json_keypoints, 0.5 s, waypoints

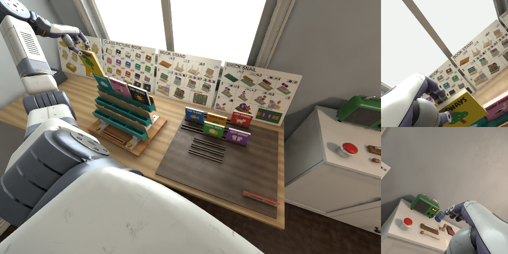R 501 -405 379, 53 0 -85, 85 0 53, 96, tips 15 -12 123, 21 106 124, 4 106 125, -13 107 122, -28 104 102. L 367 796 421, 17 -2 -98, -97 -16 -17, 7, tips 15 -37 124, 23 -59 125, 6 -59 125, -10 -43 56, -22 -42 51. Base. Head 37 52. Camera 110 44 753, 49 36 -79, 60 -80 0
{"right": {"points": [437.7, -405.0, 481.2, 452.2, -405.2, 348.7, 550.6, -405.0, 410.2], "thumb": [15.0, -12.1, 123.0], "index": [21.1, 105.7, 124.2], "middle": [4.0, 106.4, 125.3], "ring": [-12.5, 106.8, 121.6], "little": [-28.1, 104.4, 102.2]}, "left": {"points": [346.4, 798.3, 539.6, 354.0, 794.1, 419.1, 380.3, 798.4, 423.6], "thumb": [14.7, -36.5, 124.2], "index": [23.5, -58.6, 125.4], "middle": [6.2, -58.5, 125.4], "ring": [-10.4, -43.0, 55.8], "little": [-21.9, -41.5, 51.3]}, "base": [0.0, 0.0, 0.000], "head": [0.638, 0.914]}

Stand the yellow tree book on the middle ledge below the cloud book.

{"right": {"points": [438.0, -404.6, 481.1, 452.3, -405.2, 348.6, 550.7, -404.8, 410.0], "thumb": [14.9, -12.0, 123.1], "index": [21.1, 105.6, 124.2], "middle": [3.9, 106.3, 125.3], "ring": [-12.6, 106.7, 121.6]}, "left": {"points": [301.8, 815.9, 436.3, 312.2, 812.1, 316.4, 331.7, 815.1, 319.7], "thumb": [15.7, -53.5, 118.2], "index": [22.0, -49.7, 122.3], "middle": [5.6, -49.6, 121.6], "ring": [-10.7, -43.4, 55.5], "little": [-21.2, -40.6, 52.1]}, "base": [0.1, 0.0, 0.000]}
